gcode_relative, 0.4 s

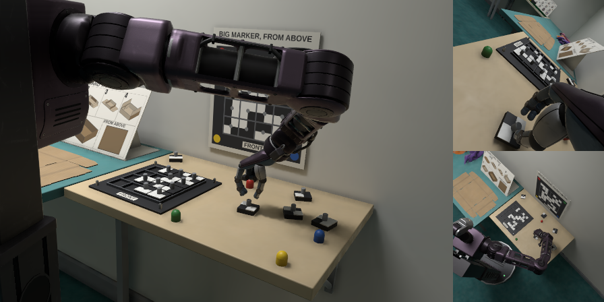R 372 -339 50, 0 0 -100, 33 94 0, 22, tips 13 22 104, 20 56 105, 5 57 105, -9 34 55, -18 33 50. Base. Camera -483 -465 404, 94 21 -28, 23 -97 6

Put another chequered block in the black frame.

G91 G1 X1.3 Y0.6 Z-17.5 A0.0 B0.0 C0.0 S15.9
M100 (thumb) 0.1 2.7 -0.5
M100 (index) -0.1 -2.1 0.0
M100 (middle) 0.0 -2.4 0.0
